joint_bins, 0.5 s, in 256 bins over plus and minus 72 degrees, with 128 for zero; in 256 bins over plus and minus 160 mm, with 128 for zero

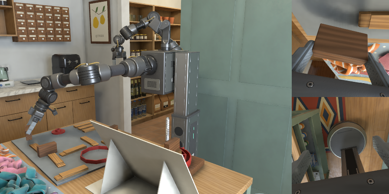R joints 149 -7 -132 99 -31 51 -159, 454 -13 354, 0 0 -100, 0 -100 0, 110. L joints 59 86 -72 79 -55 -23 -42, 434 782 97, 30 45 -84, -86 51 -3, 87. Torso joints 737. Base. Camera -797 1483 563, 54 -81 -22, -83 -56 0

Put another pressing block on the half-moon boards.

128 128 128 128 128 128 128 255 136 148 119 157 109 133 175 180 128 128 128 128
